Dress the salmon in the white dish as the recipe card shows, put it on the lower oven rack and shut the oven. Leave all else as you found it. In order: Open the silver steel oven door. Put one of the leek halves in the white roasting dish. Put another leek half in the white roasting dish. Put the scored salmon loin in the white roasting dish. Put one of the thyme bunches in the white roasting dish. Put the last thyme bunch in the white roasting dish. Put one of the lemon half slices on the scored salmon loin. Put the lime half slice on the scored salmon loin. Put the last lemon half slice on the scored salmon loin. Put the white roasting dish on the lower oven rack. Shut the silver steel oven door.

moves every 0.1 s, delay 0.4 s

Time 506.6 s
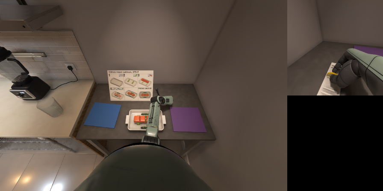C550 R556706413500581559600500500001t520541648i522569650m508553590r486548580e510654291 E500550

Rt500505498i501493497m500500497r500500497
Rt500507498i501493497m500499496r500500496
Ri501493498
Rm500500496r500500496
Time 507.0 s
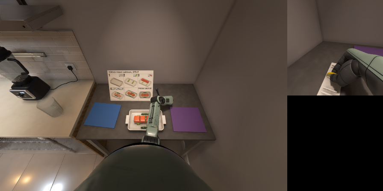C550 R556706413500581559600500500000t520543649i522565651m508553590r486548580e510654291 E500550

Rm500500496
Rm500500496r500500497
R500498500t501507498m500500496r500501497
R500488500
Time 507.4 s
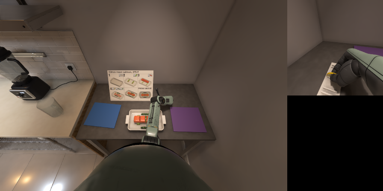C550 R556707413500581559600500500000t520543648i522564650m508552586r487548576e510654291 E500550

R499475499m500500496r500501497
R498463497
R494457494m500501497r500501497
R481467483500501500500
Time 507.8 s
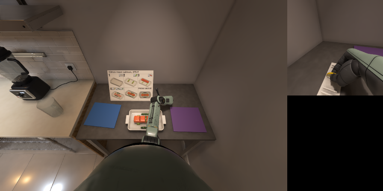C550 R556706413500581559600500500000t520543649i523564650m508552581r487549573e510654291 E500550

R468483471500502500500
R462495464500502500500m500501499r500501499
R460500463499502500500
R460502463499503500500
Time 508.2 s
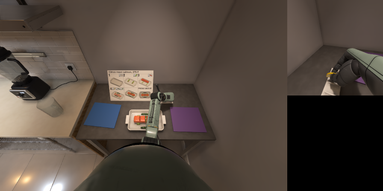C550 R554691411500581559600500500000t520544648i523564650m508552577r486550569e509655289 E500550

R461502463
R461502463500502500500
R460502463500503501500
R460502463499503501500
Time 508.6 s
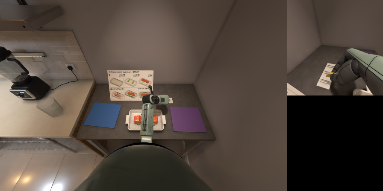C550 R539686397502581559600500497000t520544648i523564650m508554576r486551568e504661277 E500550

R461502463499502500500
R461502463499502500500
R461502463499502501500
R462501464499502501500
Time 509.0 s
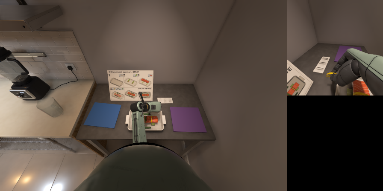C550 R522687380504580559600500493000t520544648i523564650m508554576r486551567e499664263 E500550

R465503467499502500500
R476508478
R488513489
R495510496
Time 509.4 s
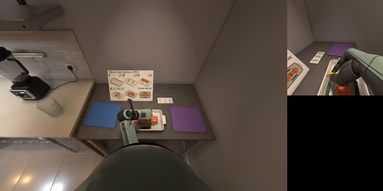C550 R505687364507581559599500489000t520544648i523564650m508554576r486551567e499666252 E500550

hold
Rt502507498
hold
hold
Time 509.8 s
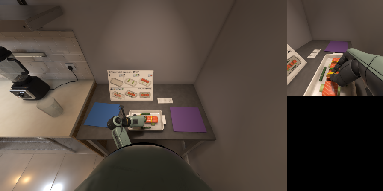C550 R495690354508581558599500487000t520544648i523564650m508554576r486551567e500666248 E500550

R501502503500500501500
R501503506
R500504505500499501500
R500505504
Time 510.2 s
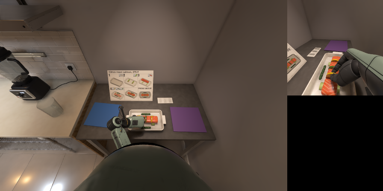C550 R494691353508581558599500487000t520544648i523564650m508554576r486551567e500666248 E500550

R500506502
R500507500
R500507500
R500506500
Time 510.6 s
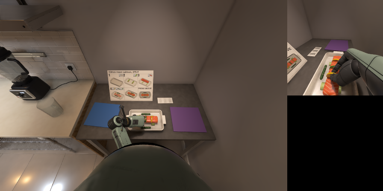C550 R494692355506581558599501488000t520544648i523564650m508554576r486551567e499666248 E500550

hold
hold
hold
Rt501503499i500497499
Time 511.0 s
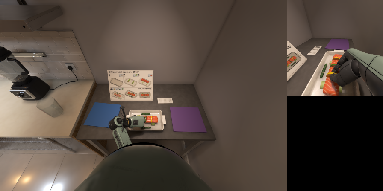C550 R494695355506581558599501488000t520544648i523564650m508554576r486551567e500666248 E500550

Rt499500500i500499500
Rt500499500i500501500
hold
Rt501499500i500501500
Ri500501500
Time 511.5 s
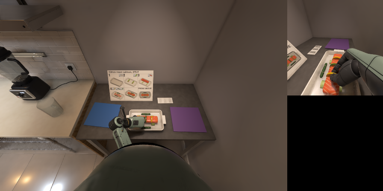C550 R494696355506581558599501488000t520544648i523564650m508554576r486551567e500666248 E500550

Rt500495500i499506500m500500501r500500501
Rt500492500i499510499m500499506r500498506
Rt500493500m500499509r500499506
Rt500497500i499506500m500499505r500499506
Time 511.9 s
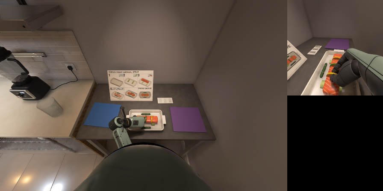C550 R494696355506581558599501488000t520542649i522566651m508554576r486551567e500666248 E500550

Rt499501500m500500503r500499506
Rm500500503r500499505
R500495500t500502500m500501504r500499504
R500487500t500501500m500500503
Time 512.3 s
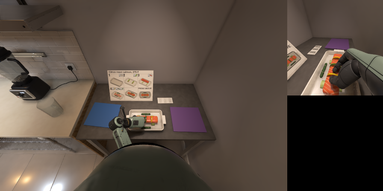C550 R494696355506581558599501488009t520535649i522574650m508553581r487550572e500666248 E500550

R500481500m500500503
R500480500r500500501
R500486500
R500494500m500500501
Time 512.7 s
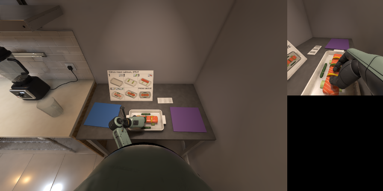C550 R494695355506581558599501488010t519536649i521576650m508553586r487549578e500666248 E500550

hold
hold
hold
Rt500495501i500507501m499500505r500499501
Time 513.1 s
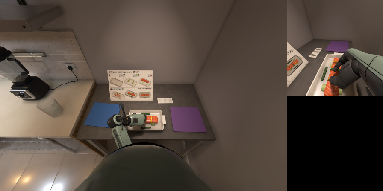C550 R494687355506581558599501488009t519537649i521576650m508553589r487549580e499666249 E500550

Rt500480503i499523503m499502523r500498516
Rt500464502i502537501m497526549r498510544
Rt501462499i505539498m496564553r497554563
Rt500468496i507527496m498562536r496574548
R500500500m500543511r499564521
Rm501521501r501527501
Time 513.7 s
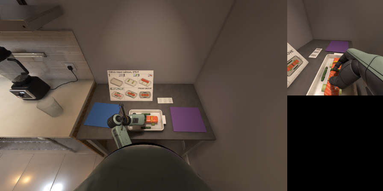C550 R494687355506581558599501488019t519531650i521584652m508552597r487547583e499666249 E500550

Rr501513498
Rm500506500
Rr500506499
B495500500
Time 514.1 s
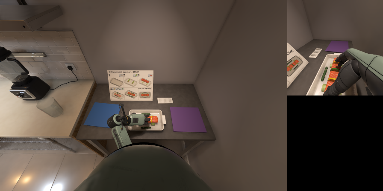C550 R494687355506581558599501488111t519489648i527624649m505615650r483614647e499666249 E500550

B486500500
B476500500
B467500500
B459500500
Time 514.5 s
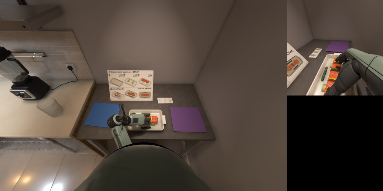C550 R494687355506581558599501488115t519487647i527625649m505625650r484626645e499666249 E500550

B452500500
B447500500
B443500501
B442500501
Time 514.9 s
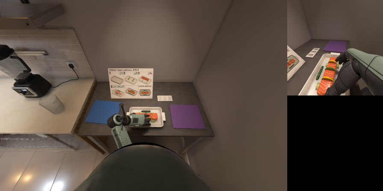C550 R494687355506581558599501488115t519487647i527625649m505625650r484626645e499666249 E500550

B441500500
B443500500
B447500500
B452500500
